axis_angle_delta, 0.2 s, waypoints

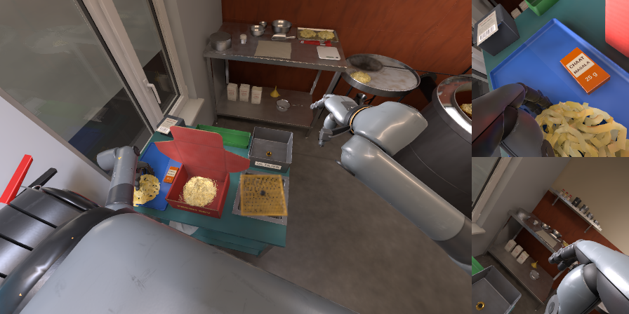R 558 -63 433, 31 12 -94, 88 34 33, 96, tips 17 -13 122, 29 106 123, 6 107 125, -18 107 121. L 317 587 38, -35 -7 -93, -92 -18 36, 88, tips 17 5 123, 28 -100 125, 6 -99 124, -17 -99 121. Base. Head 22 55. Camera 117 27 797, 53 21 -82, 37 -93 0

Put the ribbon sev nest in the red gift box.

right position: 0.0 0.0 0.0; thumb: 0.0 0.0 0.0; index: 0.0 0.0 0.0; middle: 0.0 0.0 0.0; ring: 0.0 0.0 0.0
left position: -0.1 0.0 0.2; rotation: -0.26 0.97 0.00 4.0; gripper: 8.8; thumb: 0.0 0.1 0.0; index: 0.0 0.0 0.0; middle: 0.0 0.0 0.1; ring: 0.0 0.0 0.0
base: 0.0 0.0 0.0
